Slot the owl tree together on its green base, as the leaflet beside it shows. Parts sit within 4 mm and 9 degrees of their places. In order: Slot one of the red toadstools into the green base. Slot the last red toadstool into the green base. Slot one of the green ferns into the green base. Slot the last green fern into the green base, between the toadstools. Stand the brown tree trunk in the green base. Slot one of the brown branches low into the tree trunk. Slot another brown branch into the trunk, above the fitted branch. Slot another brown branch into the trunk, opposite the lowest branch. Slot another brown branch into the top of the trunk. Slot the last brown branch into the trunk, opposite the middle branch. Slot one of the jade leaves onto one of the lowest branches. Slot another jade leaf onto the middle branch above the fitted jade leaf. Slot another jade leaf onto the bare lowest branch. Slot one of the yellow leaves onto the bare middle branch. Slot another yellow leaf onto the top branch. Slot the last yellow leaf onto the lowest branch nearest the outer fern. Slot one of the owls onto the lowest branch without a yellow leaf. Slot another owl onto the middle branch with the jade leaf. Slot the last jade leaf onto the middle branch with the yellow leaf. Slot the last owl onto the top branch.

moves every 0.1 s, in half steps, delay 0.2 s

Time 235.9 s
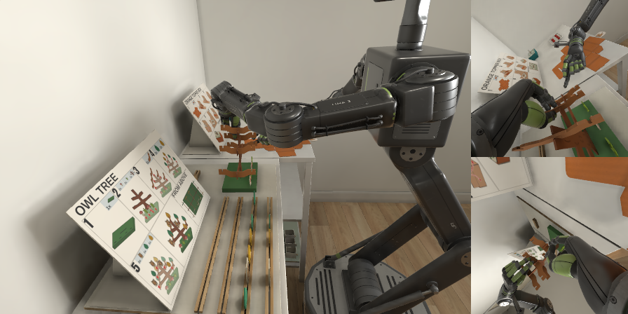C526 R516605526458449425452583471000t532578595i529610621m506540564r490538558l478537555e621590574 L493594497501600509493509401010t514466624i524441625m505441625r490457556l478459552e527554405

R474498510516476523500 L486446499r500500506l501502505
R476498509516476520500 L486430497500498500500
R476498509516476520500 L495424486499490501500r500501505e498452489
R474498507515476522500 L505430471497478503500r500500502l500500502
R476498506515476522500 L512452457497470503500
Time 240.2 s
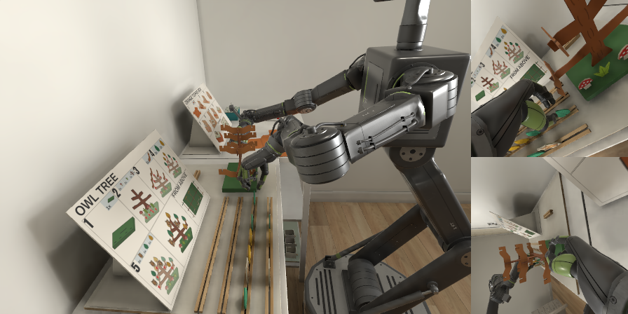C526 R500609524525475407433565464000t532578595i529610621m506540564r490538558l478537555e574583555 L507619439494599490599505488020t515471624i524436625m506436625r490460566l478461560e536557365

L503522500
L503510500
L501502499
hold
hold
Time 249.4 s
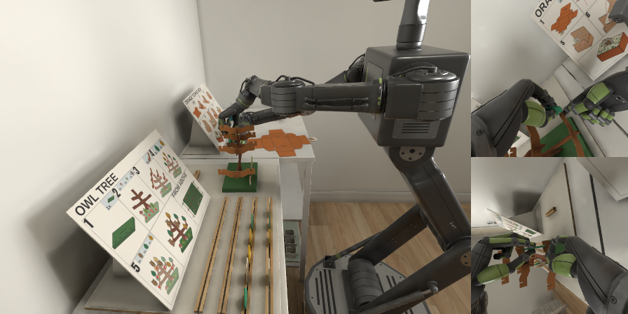C526 R499609517526474407433565463000t532578595i528611621m506540564r490538558l478537555e574585553 L486601512494599489598504483000t515461624i523447625m506448625r490457556l478458551e534547439

Ri501498501 L504508496
R501492499 L503508494503500500500
Ri502497501 L503508494
L502508496
R503494497 L503506497501500501500e503518500
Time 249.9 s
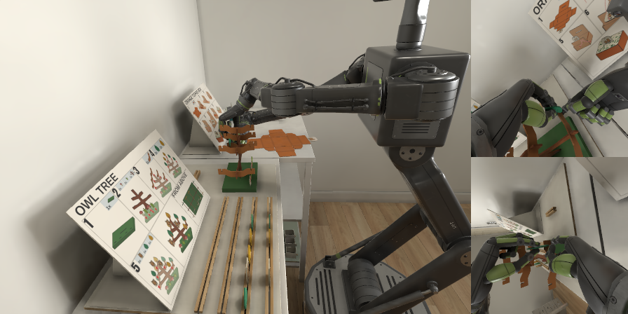C526 R499609517526474407434565463000t532578595i527612621m506540564r490538558l478537555e574585554 L486603512494599490598504483000t515461624i523447625m506448625r490457556l478458551e534548438

Ri503496501 L503504497
L504506496503500500500
hold
R503496497i503495501
R503502497
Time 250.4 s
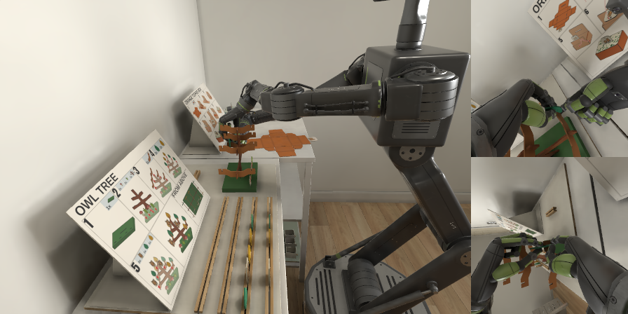C526 R499609517526474407434566463000t532578595i528611621m506540564r490538558l478537555e574585554 L486604512493599492598505483000t515461624i523447625m506448625r490457556l478458551e534550437

R501506499 L502498496
R504506502i502495502 L502496496
R504504502i501496502 L502494496
Ri500497501
Ri499500500
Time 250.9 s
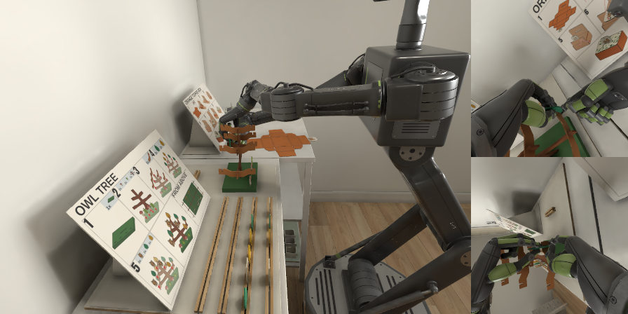C526 R499610518526474407434565463000t532578595i531606622m506540564r490538558l478537555e573584552 L486604512493599491598505483000t515461624i523447625m506448625r490457556l478458551e534550437

Ri499502500
Ri499504499
hold
Ri499502499
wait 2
R506494516 Lt500493498i500503499m499504498
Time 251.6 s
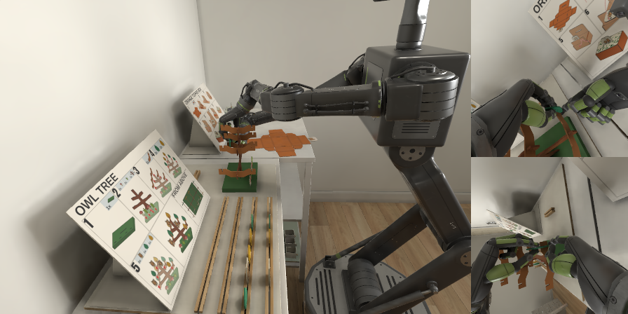C526 R499611518526474407433565463000t532578595i529609621m506540564r490538558l478537555e573584552 L486604512493599491598505483000t515461624i523447625m506448625r490457556l478458551e534550437

R510490534 L503498497500502500500t500499500i500501500m500501500
R513484550500502497500 Lt500502500i500498500m500498500
R515478552497502494500 L503498497500498500500t500503500i500496500m500496500
R510468532495508486500 L503496497t500508499i500490500m500489499r500501501l500501501
R504460504493512474500 L503492497t500510500i500490500m500489500r500503503l500500503
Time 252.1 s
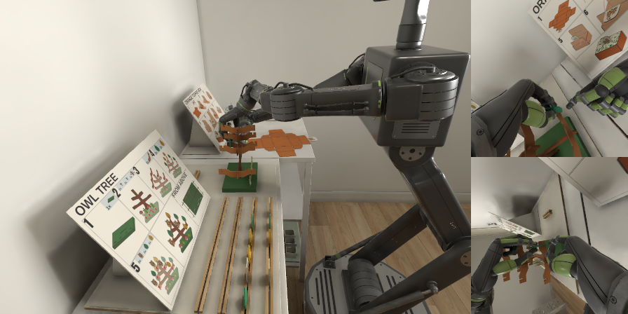C526 R501608528525473407435566464000t532578595i529609621m506540564r490538558l478537555e572581555 L486604512493599491598505483003t515463624i523445626m506446625r490457556l478458551e534550437

R505458487490514468500 L502474496t500506500i500493500m500492500r500502506l500501504
R501456483490516468500 L502456496r500501504l501502506
R501460483491514470500 L503440492r500500503
R502462485491512473500 L506434483r500500502l500501502
R502466485490512474500 L509430456r500500502l500500502
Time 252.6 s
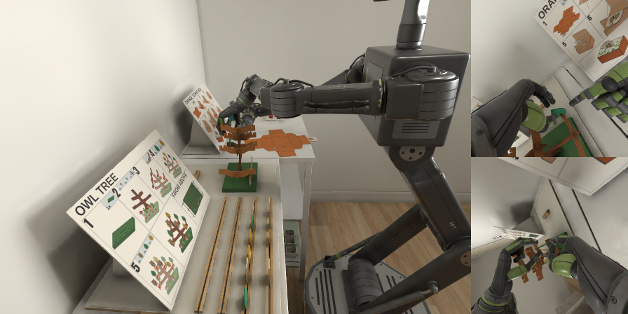C526 R500597527504462408449579465000t532578595i529609621m506540564r490538558l478537555e585584564 L487596512493599491598505483020t515471624i523436626m506436625r490460561l478460557e533546436

R501466486491514476500 L514432433r500500502
R499468484491512476500 L518432416503500500500r500500502
R499470484493512474500 L519436412r500500502e479466416
R502472485493512474500e517486522 L519446412501498499500r500500502
R502474485491512473500 L519458412l501501501
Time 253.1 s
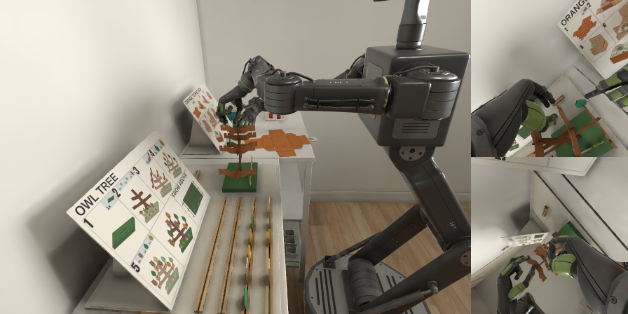C526 R498589523483456412465586464000t532578595i529609621m506540564r490538558l478537555e592583570 L490578495493599493598506483020t515471624i523436626m506436625r490460564l478460559e527538417

R501476486491514473500 L519472406501498499500
R499484484491514473500 L520490397
R498488483491514473500 L519510393501498499500
R499492482491512473500 L517528397504498499500
R501494483493512474500 L515542402
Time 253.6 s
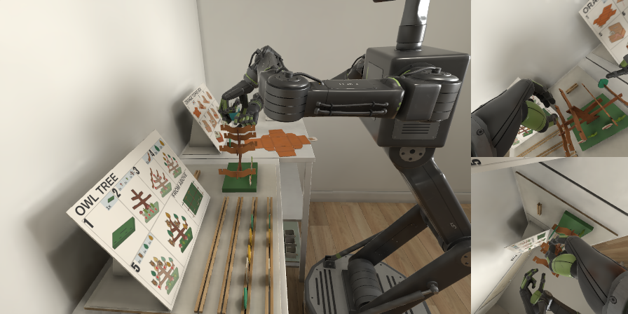C526 R497584520461456419483590459000t532578595i529609621m506540564r490538558l478537555e597579575 L495573469493600494599506485020t515471624i523436626m506436625r490460566l479461560e526537392

R499496484491512476500 L517550406501500499500e527528405
R490504474492510480500 L515554407501498499500e534524407
R482508462495508486500 L514554409504498499500
R482510460 L515556407
R486506470 L515554407503498500500
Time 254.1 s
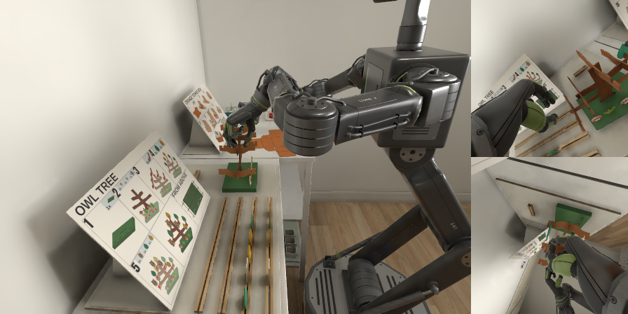C526 R494586514445460427497589454000t532578595i529609621m506540564r490538558l478537555e597578575 L499587444493600497599506487020t515471624i523436626m506436625r490460566l479461560e535545366

R492506483 L514556409504498499500
L514554409e571512421
L514552411501498499500e572504428
L513550417503498500500
L513552431
